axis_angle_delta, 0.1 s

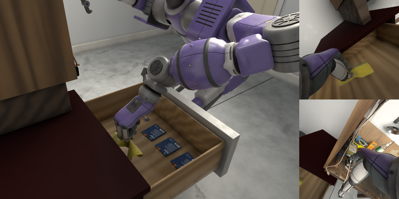R 582 7 423, 0 0 -100, 100 0 0, 96, tips 15 -12 123, 21 106 124, 4 106 125, -13 107 122. L 533 220 106, 2 0 -100, -100 0 -2, 0, tips 15 -38 124, 16 -54 125, 6 -44 70, -10 -41 63. Camera 764 638 577, -48 -66 -57, -82 58 2

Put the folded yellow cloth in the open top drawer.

right position: 0.0 0.0 0.0
left position: 0.0 0.0 -4.4; rotation: -0.62 0.02 -0.78 0.2; thumb: 0.0 -0.3 -0.1; index: 0.0 0.3 -0.1; middle: 0.0 0.0 0.0; ring: 0.0 0.0 0.0
